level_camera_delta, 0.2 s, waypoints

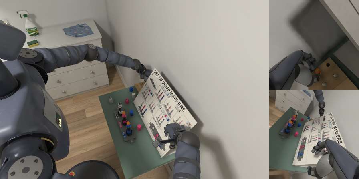R 141 726 355, 0 100 0, -8 0 100, 45, tips 15 16 124, 23 77 125, 6 77 125, -10 40 66, -22 40 60. L 94 889 883, 1 100 1, -97 2 -25, 22, tips 15 -27 124, 24 -68 125, 6 -58 124, -10 -40 66, -21 -39 59. Camera 929, -2 73 68, 100 3 0

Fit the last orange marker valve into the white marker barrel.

R501500500500500500500t500500500i500500500m500500500r500500500l500500499 L501509496499500502494t500497500i500504500m500503501r500500499l500500500
